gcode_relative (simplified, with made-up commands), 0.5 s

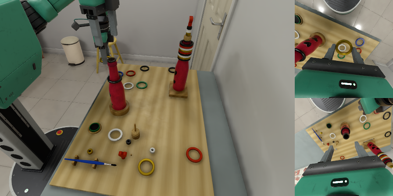R 501 1 349, 1 0 -100, 31 95 1, 71. L 428 161 185, -1 0 -100, -13 99 0, 54. Base. Camera 659 -464 542, -5 73 -69, 100 8 1

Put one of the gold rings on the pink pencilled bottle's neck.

T1 G91 G1 X-7.9 Y-84.6 Z-16.7
T2 G91 G1 X18.6 Y-57.5 Z89.7 A-0.1 B0.0 C4.9 S44.6
